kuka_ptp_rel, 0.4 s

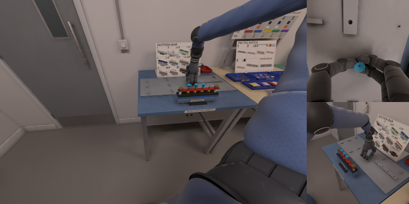R joints -23 130 5 100 -60 31 -39, 664 -664 6, 0 0 -100, -93 38 0, 0, tips 0 -14 159, 15 8 160, -15 9 160. Torso joints 458. Base. Camera 130 -48 427, 69 -36 -63, -47 -88 0

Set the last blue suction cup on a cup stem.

PTP_REL {A1 4.92, A2 0.19, A3 -1.52, A4 2.33, A5 -2.29, A6 1.11, A7 -0.33}
GRIP(0.0)
